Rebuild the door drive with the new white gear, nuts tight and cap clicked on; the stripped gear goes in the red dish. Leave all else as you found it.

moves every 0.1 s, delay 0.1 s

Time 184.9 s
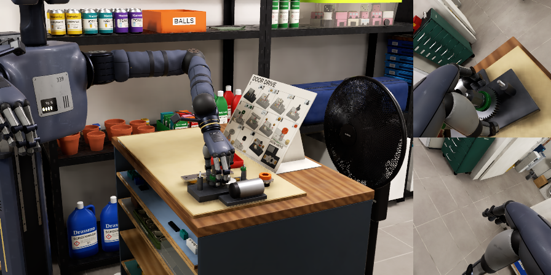C517 R407570478500600500582500443096t515488623i521606624m504606625r487607622l472604602e306526496 L506630584500600500458500591066t515494624i524413626m506413626r490460565l479462558e487560684

L500477500r500500501l500500501
L500471500l500500501
L500469500
L500469500
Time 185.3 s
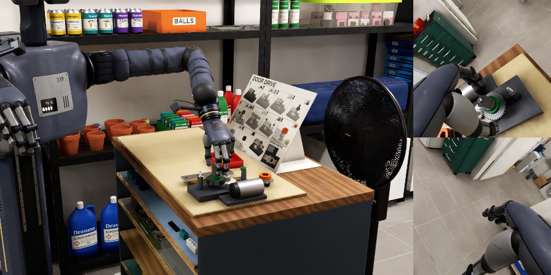C517 R406570478500600500582500443096t515488623i521606624m504606625r487607622l472604602e306526496 L506619584501600500458501591066t515494624i524413625m507413626r490460566l478462559e486556685

L509476505t500492500i500508500m500508500e497489505
L526488512t500488500i500512500m500512500
L538502517t500489500i500511500m500512500
L543513520t500490500i500511500m500511500
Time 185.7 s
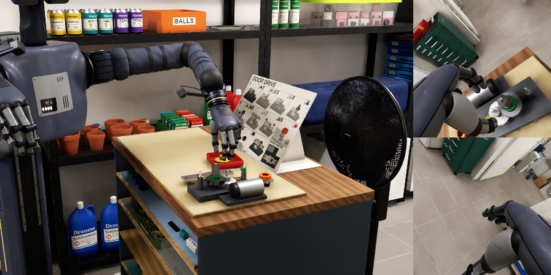C517 R406570478500600500582500443096t515488623i521606624m504606625r487607622l472604602e306526496 L515613589500600500458500591045t515484625i524424626m507424626r490460566l478462559e485554688

L538516518t500491500i500506500m500506500
L526514512t500497500i500504500m500504500
L514509506t500497500
L505503502t500496499i500504499m500504499
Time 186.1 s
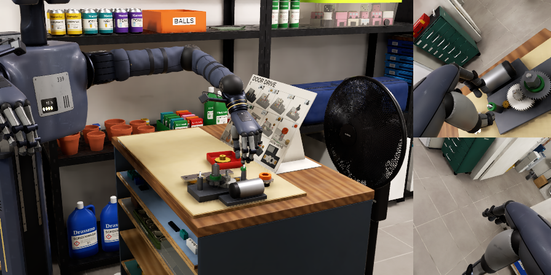C517 R407570478500600500582500443096t515488623i521606624m504606625r487607622l472604602e306526496 L527619594500600500458500591031t515477625i524431626m507430626r490460566l478462559e485557688

Lt500498500i500501500m500501500
L500500500
hold
L500504501
L500511500
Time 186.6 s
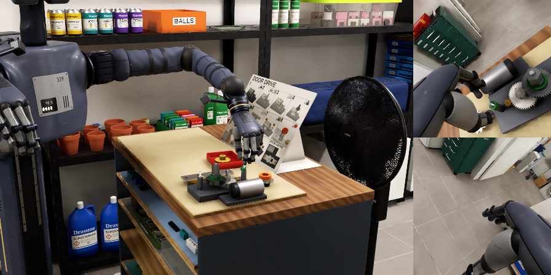C517 R407570478500600500582500443096t515488623i521606624m504606625r487607622l472604602e306526496 L528619594500600500458501591028t515475625i524432626m507432626r490460566l478462559e485557688

L500515500
L500516500
L499512500
hold
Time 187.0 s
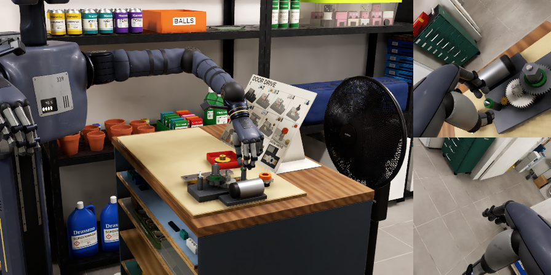C517 R407570478500600500582500443096t515488623i521606624m504606625r487607622l472604602e306526496 L528625594500600500458500591028t515475625i524432626m507432626r490460566l478462559e485560687

L500500500500500500500
hold
L500500500t500491500i500506500m500506500
Lt500490500
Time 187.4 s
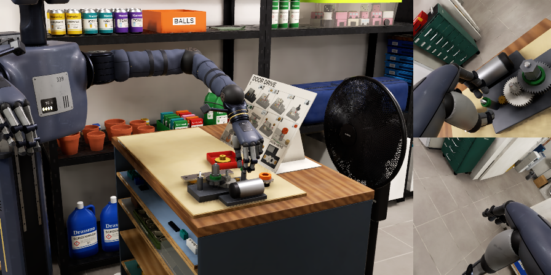C517 R407570478500600500582500443096t515488623i521606624m504606625r487607622l472604602e306526496 L528626594500600500458500591025t515473625i524433626m507433626r490460566l478462559e486560687

Lt500495500i500506500m500506500
Li500502499m500502499
Lt500495499i500504499m500503499l501499500
Lt500497500i500503500m500503500
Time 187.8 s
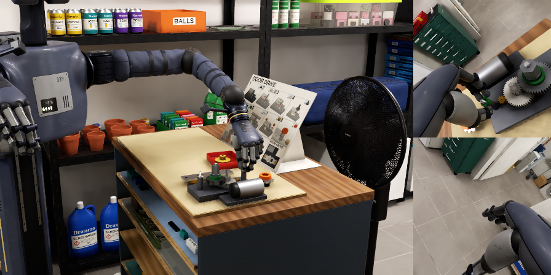C517 R407570478500600500582500443096t515488623i521606624m504606625r487607622l472604602e306526496 L528626594500600500458500591013t515467625i524439625m507439625r490460566l479461559e486560687

Lt500497499i500501500m500501500
Lt501494498i499503499m499503499r500500498l500500499
Lt501491497i499504498m499504498r500500497l500500497
Lr500500497
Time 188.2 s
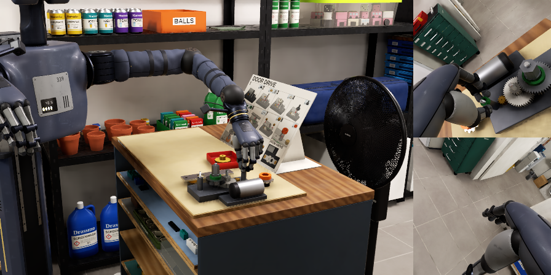C517 R407570478500600500582500443096t515488623i521606624m504606625r487607622l472604602e306526496 L528626594500600500458500591009t516464624i524440625m506440625r490460564l479461558e486560687

Lt500492498i499505499m500504498r500500497l501499498
Lr500500497l501499498
Ll500499498
Lr500500497l500500498
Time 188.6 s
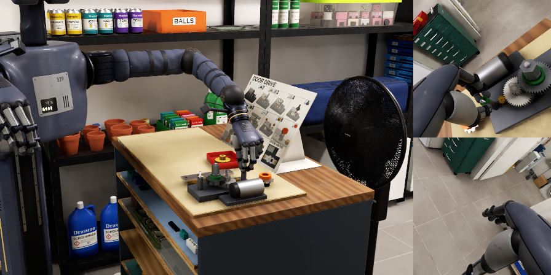C517 R407570478500600500582500443096t515488623i521606624m504606625r487607622l472604602e306526496 L528626594500600500458500591008t516464624i523441625m506441625r490460560l479460554e486560687

hold
L500495500r500499497l500499498e500495499
L500487500
L498478499
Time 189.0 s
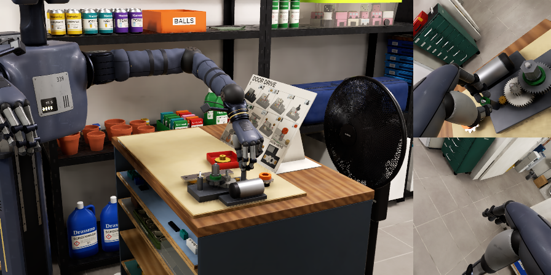C517 R407570478500600500582500443096t515488623i521606624m504606625r487607622l472604602e306526496 L528623594500600500458500591008t516464624i523441625m506441625r490459557l478459552e485558687

L495473498
L486476493t499492497r500499499l500499499
L471485486
L468498485
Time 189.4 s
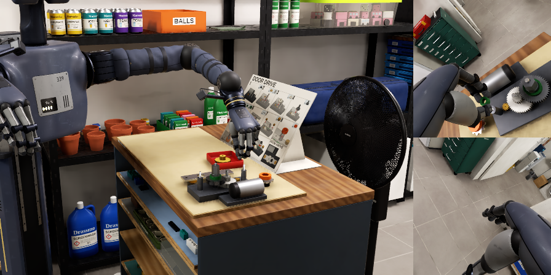C517 R407570478500600500582500443096t515488623i521606624m504606625r487607622l472604602e306526496 L521614591500600500458500591008t515464624i523441625m506441625r490458556l478458551e485555688

L478510490r499498499
L490518496
L497519499500500501500e502503496
L500514500e501499498
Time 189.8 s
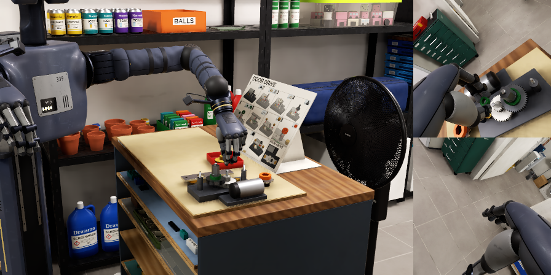C517 R407570478500600500582500443096t515488623i521606624m504606625r487607622l472604602e306526496 L515620588500600500458500591008t515464624i523441625m506441625r489457556l478458551e486557687

Le501501498
hold
hold
hold
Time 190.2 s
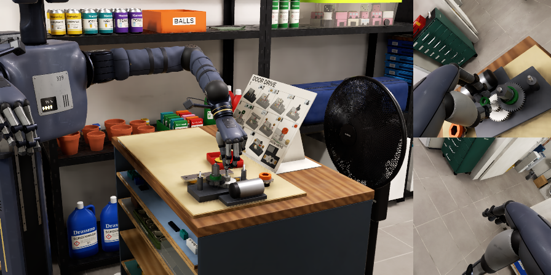C517 R406570478500600500582500443096t515488623i521606624m504606625r487607622l472604602e306526496 L515621588500600500458500591008t515464624i523441625m506441625r489457556l478458551e486557686

L500502501
L499503501
L498505500
L499505500
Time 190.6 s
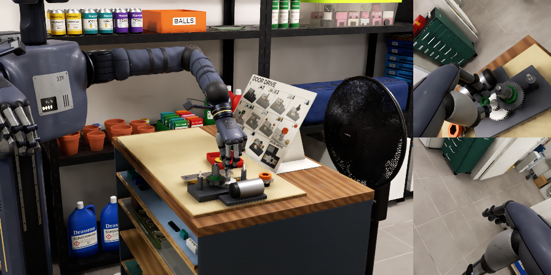C517 R407570478500600500582500443096t515488623i521606624m504606625r487607622l472604602e306526496 L515623589500600500458500591008t515464624i523441625m506441625r489457556l478458551e486557687

L499505500
L500505500
L500506500
L500506500t500493498i499505498
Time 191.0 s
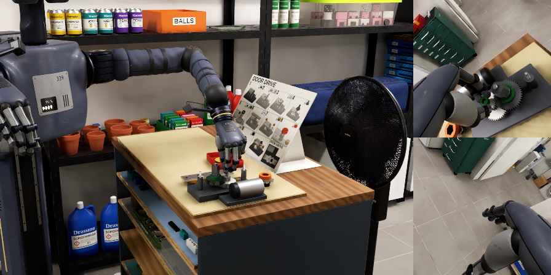C517 R407570478500600500582500443096t515488623i521606624m504606625r487607622l472604602e306526496 L515625589500600500458500591008t515464624i523441625m506441625r489457556l478458551e486558686

L500505500
L500505500
L500506500
L500506500
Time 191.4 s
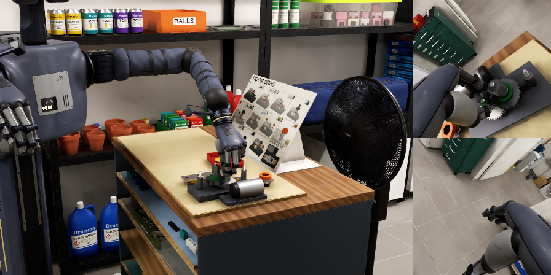C517 R407570478500600500582500443096t515488623i521606624m504606625r487607622l472604602e306526496 L515628589500600500458500591008t515464624i523441625m506441625r489457556l478458551e486559686

L500504500
hold
hold
hold
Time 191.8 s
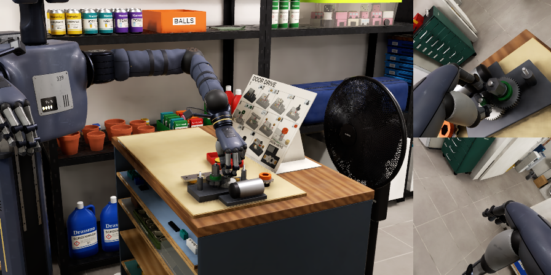C517 R407570478500600500582500443096t515488623i521606624m504606625r487607622l472604602e306526496 L515629588500600500458500591008t515464624i523441625m506441624r489457556l478458551e486559686

Lt500496499i500502499m500502499
Lt500501500i500501500m500501500
L499500500t500502500i500499500m500499500
Lt500502500i500497500m500497500
Lt500503500i500496500m500496500
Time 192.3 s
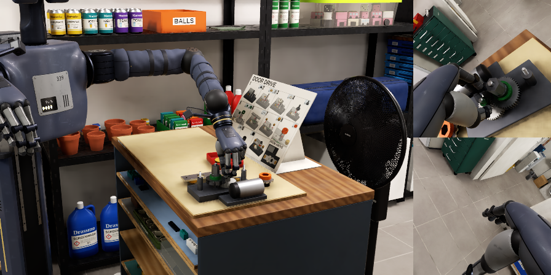C517 R407570478500600500582500443096t515488623i521606624m504606625r487607622l472604602e306526496 L515629588500600500458500591011t515466624i524440625m506440625r489457556l478458551e486559686

Lt500507500i500492500m500492500r500501502l500501501
Lt500507500i500491500r501504504l501502505
Li500495500r500501505l500501503
Lt500503500r500501503l501502505
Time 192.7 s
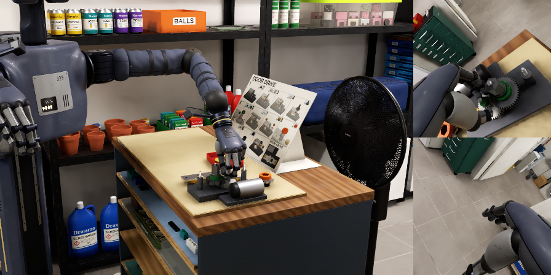C517 R407570478500600500582500443096t515488623i521606624m504606625r487607622l472604602e306526496 L514629588500600500458500591027t515473624i524431625m506432625r490459559l478459554e486559686

Lr500499504l500500503
L500494500l500500502
L500485500i500500501m501500501r500500503l500500502
L500476500
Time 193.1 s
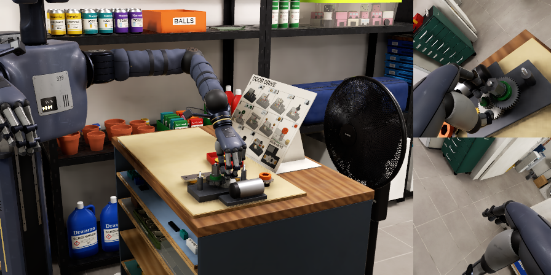C517 R407570478500600500582500443096t515488623i521606624m504606625r487607622l472604602e306526496 L514627588500600500458500591029t514475624i524431625m506431625r490459563l478460557e486559686

L500471500r500500502e498488503
L498470503r500501501
L495474508r500501501l501501501
L488490519t501508501i500492500m500492500
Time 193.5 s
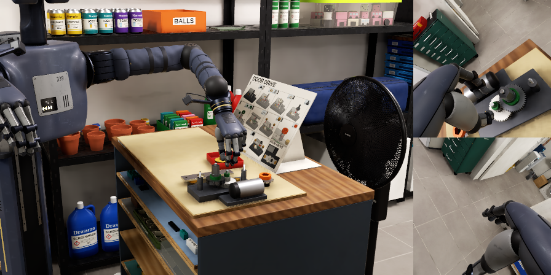C517 R407570478500600500582500443096t515488623i521606624m504606625r487607622l472604602e306526496 L514615589500600500458500591029t514475624i524431626m507431626r490460565l478460559e484555689

L479514533t501511501i500490500m500489500
L475532539t500509500
L477539536
L482535528
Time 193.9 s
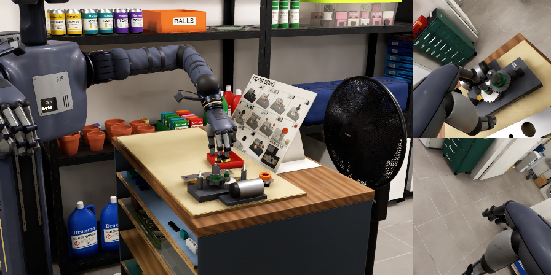C517 R406570478500600500582500443096t515488623i521606624m504606625r487607622l472604602e306526496 L505622603500600500458500591049t515485625i524421626m507421626r490460566l479461560e476559703

L487526519
L492515511
L497506504
hold
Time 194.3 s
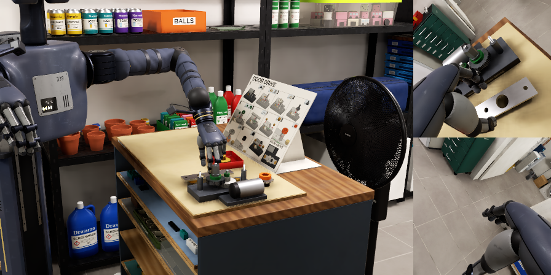C517 R407570478500600500582500443096t515488623i521606624m504606625r487607622l472604602e306526496 L500632610500600500458500591050t515486624i524421626m507420626r490460566l479461560e472561707

L500500500
hold
L500503500
L501509500500501500500
L501513500500502500500
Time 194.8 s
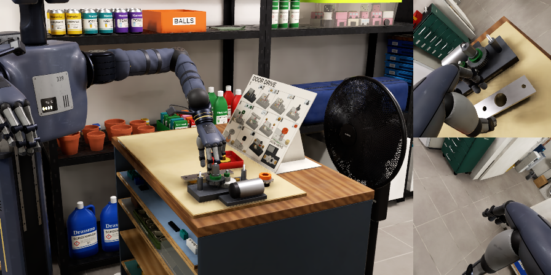C517 R406570478500600500582500443096t515488623i521606624m504606625r487607622l472604602e306526496 L500632610500600500458500591050t515486624i524421626m507420626r490460566l479461560e472561707

L501514500
L500510500
L500505500
L500501500
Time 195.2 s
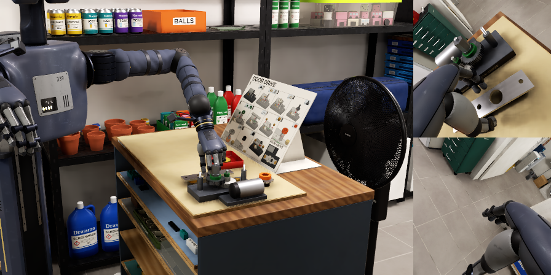C517 R407570478500600500582500443096t515488623i521606624m504606625r487607622l472604602e306526496 L501638610500600500460500591050t515486624i524421626m507420626r490460566l479461560e473562706

hold
Lt500490500i500509500m500509500
Lt500487500i500512500m500513500
Lt500488500i500513500m500513500
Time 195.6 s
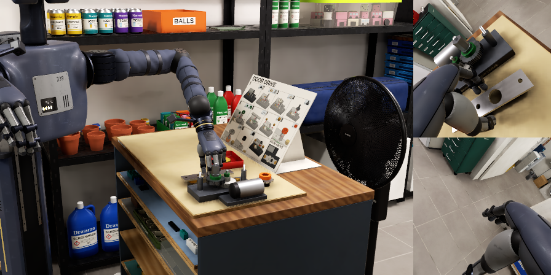C517 R407570478500600500582500443096t515488623i521606624m504606625r487607622l472604602e306526496 L501638610500600500460500591035t515478625i524429626m507428626r490460566l479461560e473562706

Lt500501500i500504500m499506500
Lt501494498i499504498m499503498
Lt501486496i499505498m499504497r500500497l500500498
Lt502479495i499507498m500506497l501500497
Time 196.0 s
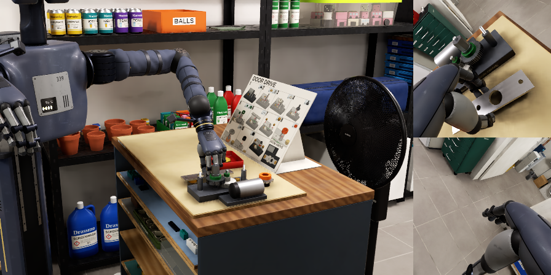C517 R407570478500600500582500443096t515488623i521606624m504606625r487607622l472604602e306526496 L501638610500600500460500591032t515478624i523431625m506431625r490460565l479461559e473562706

Lt501482496i499508498r500500497
Li499510498m500508497r500500497l501499497
Lr500500497
Lr500500497l500500498
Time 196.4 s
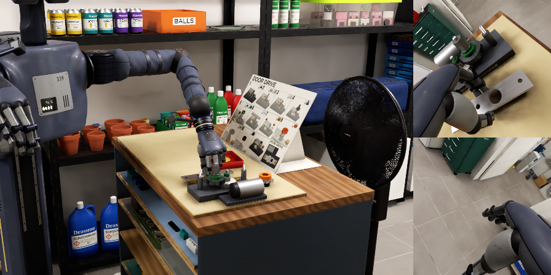C517 R407570478500600500582500443096t515488623i521606624m504606625r487607622l472604602e306526496 L501638610500600500459500591031t515477624i524431626m506431625r490460561l479460555e473562706

Lr500500497l500500498
hold
L500495500t502482496r500499498l500499498
L500486500
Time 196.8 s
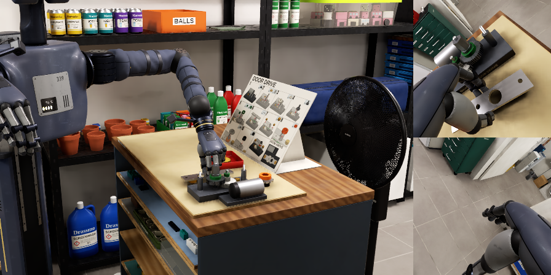C517 R407570478500600500582500443096t515488623i521606624m504606625r487607622l472604602e306526496 L501637610500600500459500591031t515477624i524431626m506431625r490460558l479460553e473562706

L502476494
Re501500500 L507468484r500499499l500499499e508490491
L512462473500499500500
L517458464
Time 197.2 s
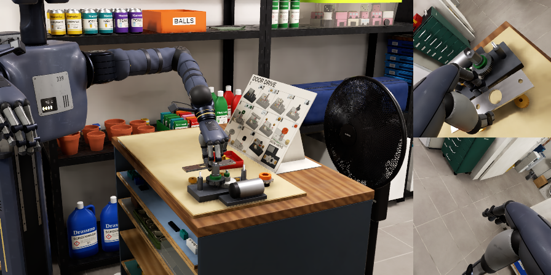C517 R406570478500600500582500443096t515488623i521606624m504606625r487607622l472604602e306526496 L504624604500600500459500591031t515477624i524431626m506431625r490459557l478459551e476559702

L518462460r499499499
L518471460
L514487468500499500500
L508504482
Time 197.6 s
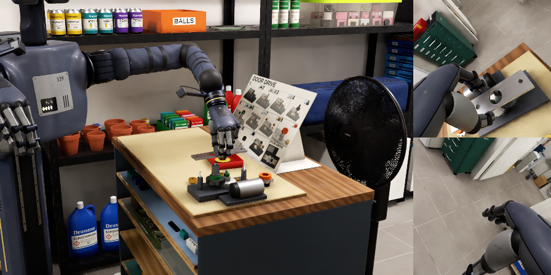C517 R407570478500600500582500443096t515488623i521606624m504606625r487607622l472604602e306526496 L511612588500600500458500591031t515477624i524431626m506431625r490458556l478459551e485554688

L503512494
L501507500500500499500
hold
hold
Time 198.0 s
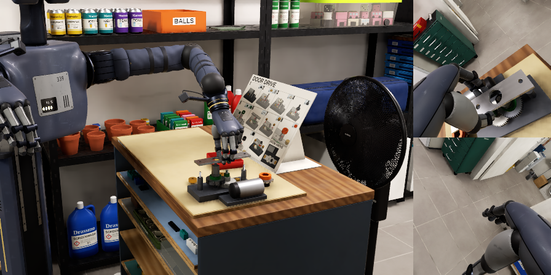C517 R407570478500600500582500443096t515488623i521606624m504606625r487607622l472604602e306526496 L512616586500600500458500591031t515477624i524431626m506431625r490458556l478459551e486555686

L499500500
L499501500
L499503500500499500500
L500505500
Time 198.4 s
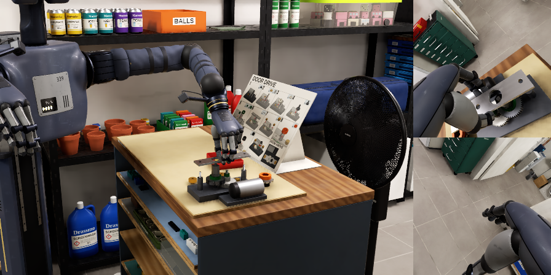C517 R407570478500600500582500443096t515488623i521606624m504606625r487607622l472604602e306526496 L512616586500600500457500590031t515477624i524431626m506431625r490458556l478459551e486555686

L500506500
L500506500e500498500
L500505500
L500505500
